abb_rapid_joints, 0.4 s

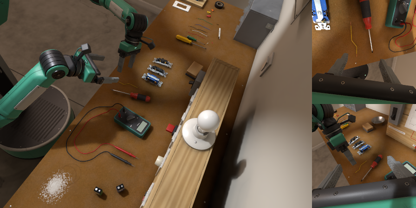R joints 49 9 -36 99 -131 72 -6, 671 72 228, 45 72 -53, 85 -52 1, 110. L joints 59 38 -50 84 -96 89 28, 673 205 107, 2 -45 -89, -16 -88 44, 76. Torso joints 703. Camera 994 -384 895, -12 52 -85, 89 43 14
T_ROB_R: MoveAbsJ [49.0,8.9,-36.4,98.9,-130.8,71.9,-5.8], vmax, fine, tool0;
T_ROB_R: g_MoveTo 110.0;
T_ROB_L: MoveAbsJ [58.9,37.7,-49.8,83.9,-96.0,88.7,27.5], vmax, fine, tool0;
T_ROB_L: g_MoveTo 75.9;
Set_torso [703.2];

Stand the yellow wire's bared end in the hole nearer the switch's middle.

T_ROB_R: MoveAbsJ [48.9,8.9,-36.4,98.9,-130.8,71.9,-5.8], vmax, fine, tool0;
T_ROB_L: MoveAbsJ [66.8,32.3,-56.9,78.5,-106.2,98.5,33.7], vmax, fine, tool0;
T_ROB_L: g_MoveTo 43.8;
